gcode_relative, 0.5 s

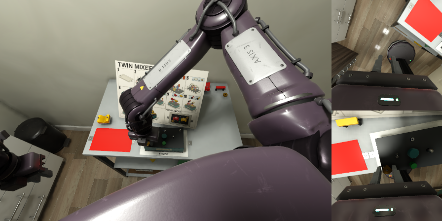R 359 -43 79, 0 0 -100, -51 -86 0, 30. L 341 302 192, 0 0 -100, 1 -100 0, 24. Base. Head -24 57. Camera 119 -26 686, 50 -22 -84, -40 -92 0

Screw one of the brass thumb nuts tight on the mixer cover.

T1 G91 G1 X0.2 Y0.2 Z1.0 A-0.1 B0.1 C0.3 S20.5
